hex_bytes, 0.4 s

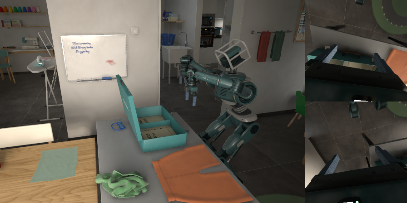R 267 548 1829, 0 100 0, 26 0 -96, 110. L 271 567 1465, 0 100 0, 26 0 -96, 110. Base. Camera 1550, 0 36 93, 100 0 0

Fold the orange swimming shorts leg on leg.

8008008008008008000008008008008008008000008028C77B1
